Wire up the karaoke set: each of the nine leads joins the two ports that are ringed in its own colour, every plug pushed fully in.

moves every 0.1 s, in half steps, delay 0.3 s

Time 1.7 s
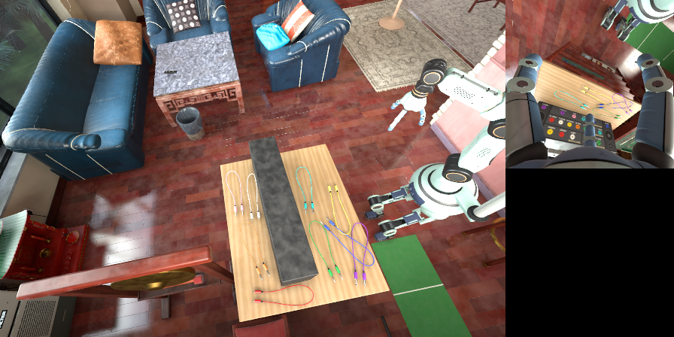C559 R656713437500600500515500401142t500418647i571541647m429541647e727684399

hold
R500496500
R500486500e502486500
R500472500e502472502
R500460500e502462502
R500452500e498460504
R498450500e498460504
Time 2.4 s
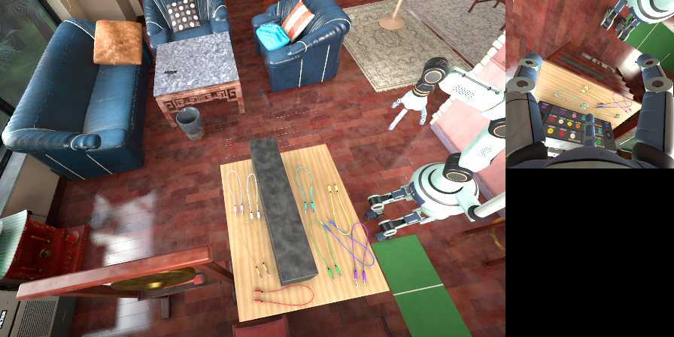C559 R657710437500600500515500401142t500418647i571541647m429541647e727681399

R498452500e498460504
R500456500e500460502
R500460500e502460500
R500460500e502458500
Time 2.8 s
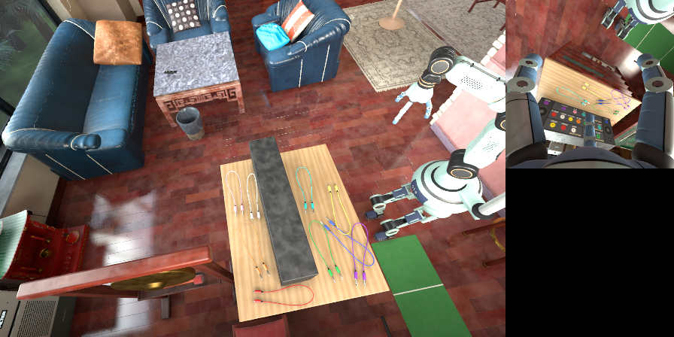C559 R656699437500600500515500401142t500418647i571541647m429541647e726672400

R500460500e504456500
R500456500e504454500
R500454500500500502500e502454500
R498460500e504454500
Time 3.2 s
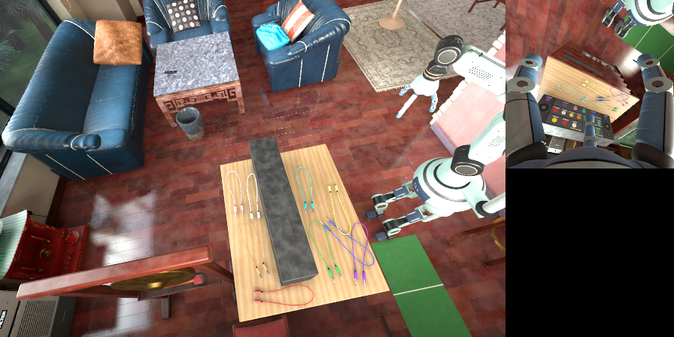C559 R656690437500600500515500401142t500418647i571541647m429541647e726663401

R500464500500500500500e504454500
R500468500e506452500
R498478500e508454498
R500492500500500498500e506474498
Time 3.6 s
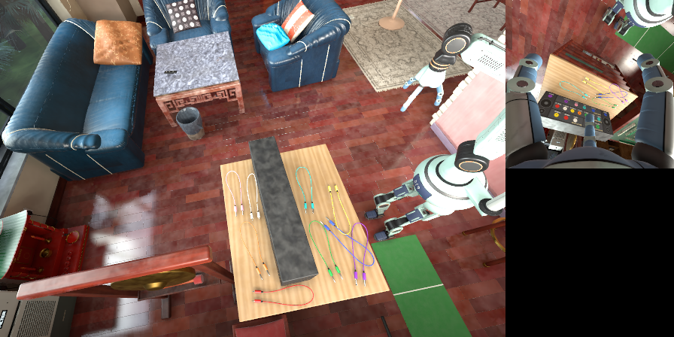C559 R657680437499600500515500401142t500418647i571541647m429541647e727653401

hold
hold
R506494500
hold
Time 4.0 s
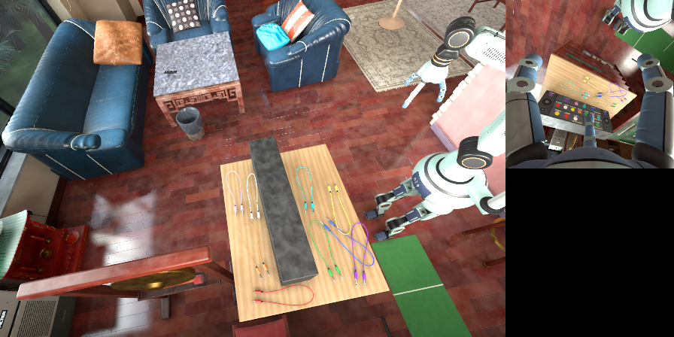C559 R656679437500600500515500401142t500418647i571541647m429541647e728647400

hold
B507500502
B521500505
B537500509
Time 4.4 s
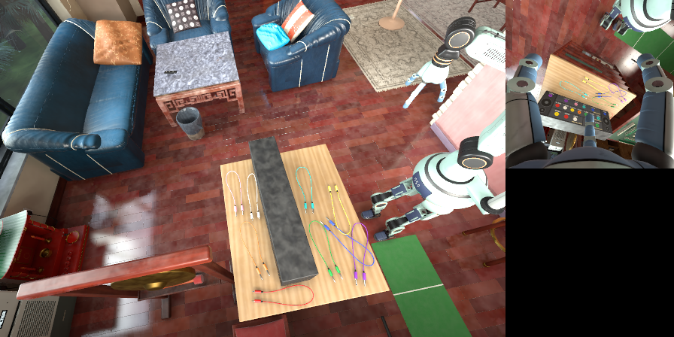C559 R656678437500600500515500401142t500418647i571541647m429541647e728647401

B548499512
B551499513
B547500511
B536500509
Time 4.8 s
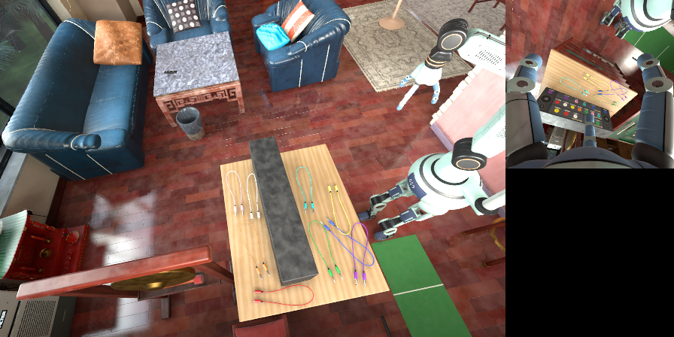C559 R642678433500600500517500401142t500418647i571541647m429541647e714647398

B519500505
hold
hold
hold
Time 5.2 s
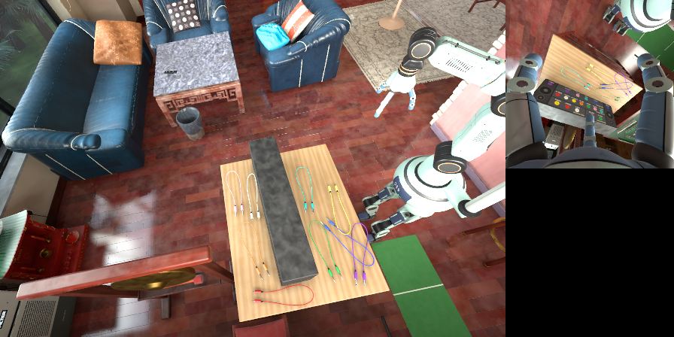C559 R623678427500600500520500402142t500418647i571541647m429541647e698647395

hold
hold
hold
hold
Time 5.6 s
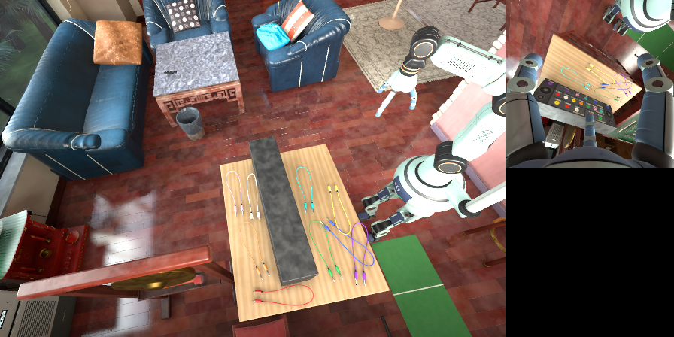C559 R626678428500600500520500402142t500418647i571541647m429541647e699647396

Rt500505500i496498500m504498500
Rt500511502i488493503m512493503
Rt500534507i475485506m525485506
Rt500538505i474485504m526485504
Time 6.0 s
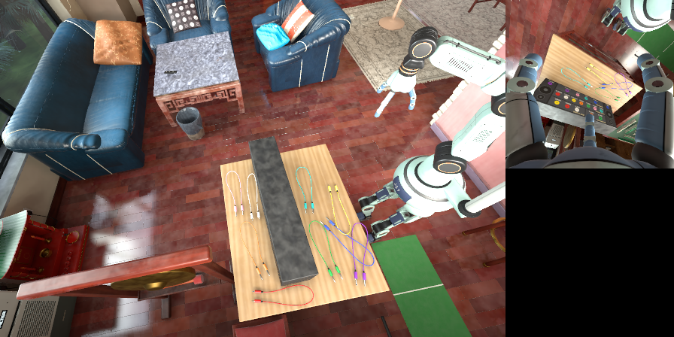C559 R626678428500600500520500402142t500419647i570540647m430540647e699647396

Rt500540501i479488502m521488502
Rt500543491i486492499m514492499
Rt500542483i490495497m510495497
Rt500540475i492496497m508496497
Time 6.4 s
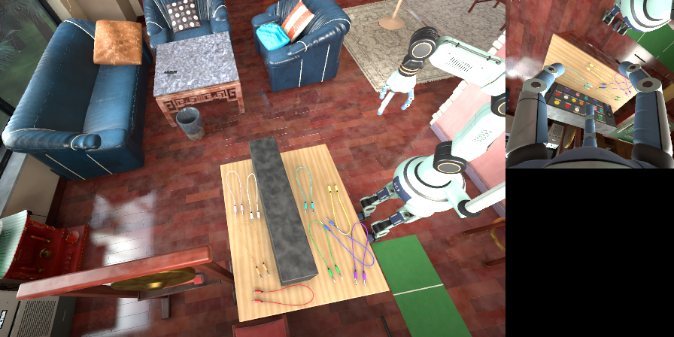C559 R625678428500600500520500402077t500460653i543525652m457525652e699647396

Rt500533468i493496496m507496496
Rt500525472
Rt500517479
Rt500508486
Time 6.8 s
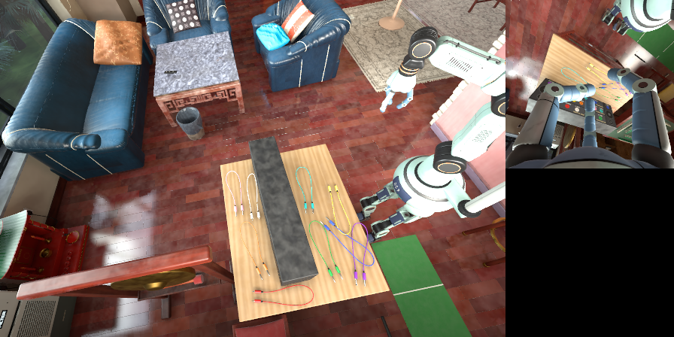C559 R625678428500600500520500402041t500512626i532519648m468519648e699647396

Ri492495500m508495500
Rt500500495i487492501m513492501
Rt500500496i487492500m513492500
Rt500500498i489494499m511494499
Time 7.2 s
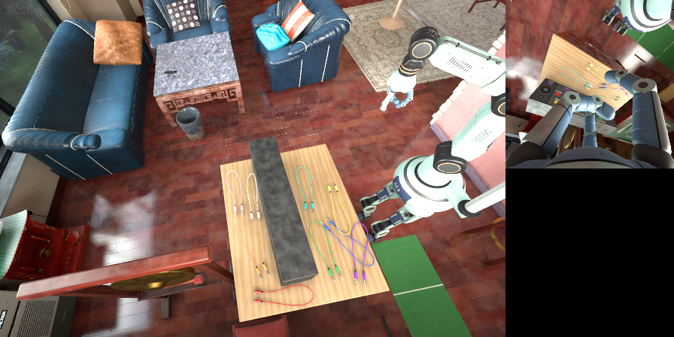C559 R625678428500600500520500402046t500528604i528516647m472516647e699647396

Rt500500499
hold
Rt500500501
hold
